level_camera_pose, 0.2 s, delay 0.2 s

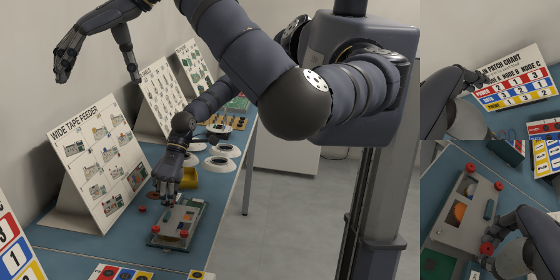R -62 649 1240, 1 100 0, -34 1 -94, 13, tips 15 34 124, 24 62 125, 6 62 125, -10 41 57, -22 41 52. L -168 196 801, 0 100 0, 99 0 10, 96, tips 15 12 123, 21 -106 124, 4 -106 125, -13 -107 122, -28 -104 102. Base. Camera 699, 3 35 94, 100 -7 0
R484662560501600500466501406013t500500500i500500500m500500500r500500500l500500500 L458549450500600500599500510096t500500500i500500500m500500500r500500500l500500500 B500500500

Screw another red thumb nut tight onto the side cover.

R485662560500600500415500447000t503516495i499492498m500492497r500501499
